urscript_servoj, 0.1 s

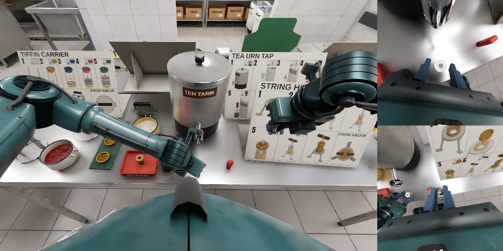R joints 81 66 -75 137 -108 89 69, 392 -233 241, 38 0 -92, -1 -100 0, 16. L joints 83 17 -119 112 43 -57 -100, 385 -16 41, 35 -25 -90, -58 -82 0, 46. Torso joints 415. Base. Head 0 48. Camera 108 0 561, 67 0 -74, 0 -100 0
servoj([1.4161, 1.1564, -1.3055, 2.3825, -1.8918, 1.5616, 1.2062]) # right
rq_move(219) # right
servoj([1.4417, 0.2982, -2.0688, 1.9591, 0.7471, -0.9999, -1.7527]) # left
rq_move(149) # left
set_torso([0.415])
set_base([0.000, 0.000, 0.0000])
set_head([0.0004, 0.8384])

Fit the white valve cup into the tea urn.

rq_move(233) # right
servoj([1.4408, 0.2981, -2.0688, 1.9616, 0.7450, -1.0021, -1.7501]) # left
rq_move(200) # left
set_head([0.0007, 0.8366])
